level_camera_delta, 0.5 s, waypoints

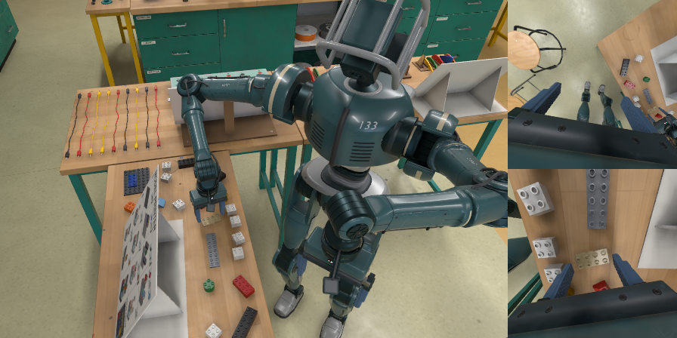R -136 1011 834, -1 100 1, -91 0 -41, 72. L 153 673 384, 0 100 0, -84 0 55, 110. Base. Camera 1044, 1 69 72, 100 -1 0

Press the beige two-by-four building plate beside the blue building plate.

R502513500499498501500 B500500500
